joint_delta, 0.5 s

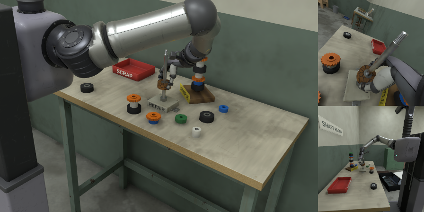R joints 125 48 29 99 -17 -41 -58, 456 -132 890, -30 17 -94, 49 87 0, 44, tips 13 10 104, 20 67 105, 5 66 105, -8 34 52. Torso joints 742. Base. Camera -429 -761 1396, 70 52 -48, 61 -79 4

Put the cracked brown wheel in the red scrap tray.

R688490487498516364608485t500512499i500495500m500494499r500500497 B500500500
